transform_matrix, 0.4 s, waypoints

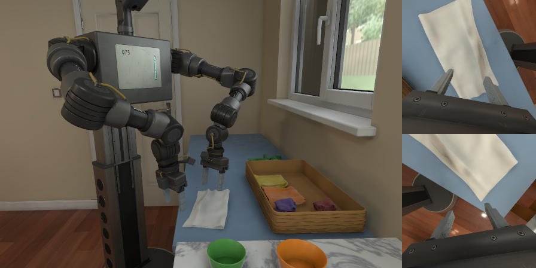R 415 -104 876, 2 13 -99, 100 -9 0, 70. L 427 92 876, -2 -15 -99, -100 9 0, 70. Base. Camera 994 -638 1299, -63 74 -22, 76 64 -2
right matrix: 0.091 0.996 0.016 0.415 0.987 -0.092 0.128 -0.104 0.129 0.004 -0.992 0.876; gripper: 0.070
left matrix: -0.091 -0.996 -0.018 0.427 -0.984 0.093 -0.149 0.092 0.150 0.004 -0.989 0.876; gripper: 0.070
base: 0.000 0.000 0.000

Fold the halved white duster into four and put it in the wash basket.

right matrix: 0.519 0.851 0.083 0.395 0.842 -0.525 0.126 -0.043 0.151 0.005 -0.989 0.876
left matrix: -0.508 -0.854 -0.111 0.472 -0.836 0.520 -0.177 0.091 0.209 0.003 -0.978 0.877
